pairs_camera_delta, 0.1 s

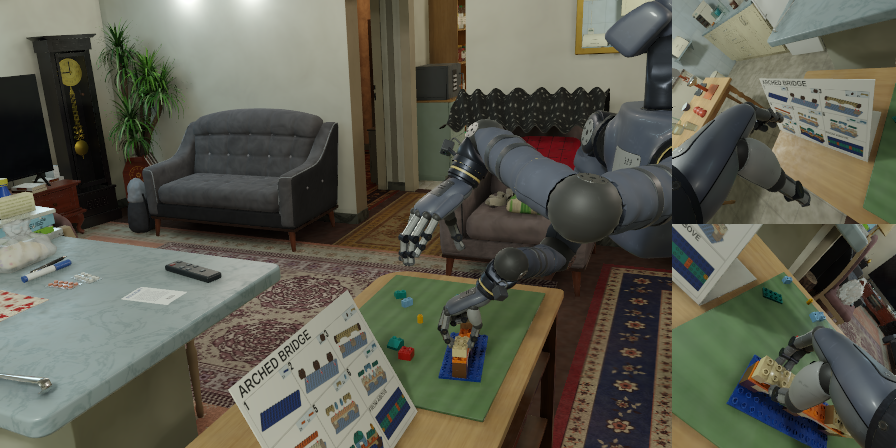R 286 271 1477, 4 95 32, -96 -5 27, 26, tips 15 24 124, 24 65 125, 6 65 125, -10 43 56, -22 42 51. L 178 49 1181, 6 96 29, 92 -16 34, 96, tips 15 12 123, 21 -106 124, 4 -106 125, -13 -107 122, -28 -104 102. Base. Camera 792, -6 -96 -29

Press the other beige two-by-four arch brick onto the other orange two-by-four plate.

R: position x=+0 y=+4 z=+1 rotation rx=+0.3 ry=+0.0 rz=+0.1 grip=-15 thumb thumb_x=+3 thumb_y=+32 thumb_z=-11 index index_x=-2 index_y=-13 index_z=-4 middle middle_x=-1 middle_y=-17 middle_z=-7 ring ring_x=+0 ring_y=+0 ring_z=+0 little little_x=+1 little_y=-1 little_z=+0 | L: position x=+0 y=+0 z=+0 rotation rx=-0.1 ry=+0.0 rz=-0.1 | base forward=+0 left=+0 turn_left=+0.0
